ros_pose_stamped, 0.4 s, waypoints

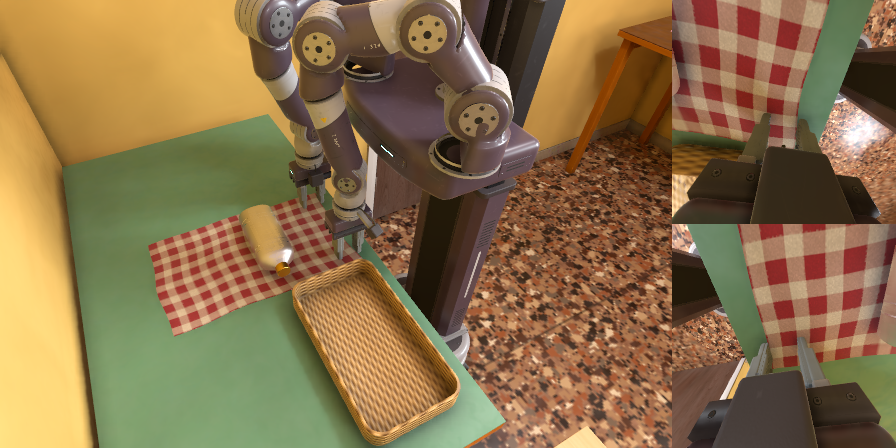R 238 -132 18, 0 0 -100, 100 1 0, 38. L 232 65 17, 0 0 -100, -100 0 0, 38. Base. Camera 563 692 799, -31 -64 -70, -90 43 0
right_pose: {position: {x: 0.2383, y: -0.1321, z: 0.0175}, orientation: {x: -0.703, y: -0.711, z: 0.000, w: 0.002}}
right_gripper: {position: 0.0381}
left_pose: {position: {x: 0.2318, y: 0.0646, z: 0.0166}, orientation: {x: 0.709, y: -0.705, z: 0.001, w: 0.002}}
left_gripper: {position: 0.0379}
base: {forward: 0.0000, left: 0.0000, turn_left: 0.000}

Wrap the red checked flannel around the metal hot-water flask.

right_pose: {position: {x: 0.2380, y: -0.1317, z: 0.0113}, orientation: {x: -0.703, y: -0.711, z: 0.000, w: 0.001}}
left_pose: {position: {x: 0.2318, y: 0.0646, z: 0.0109}, orientation: {x: 0.709, y: -0.706, z: 0.001, w: 0.002}}
base: {forward: 0.0002, left: 0.0002, turn_left: 0.000}
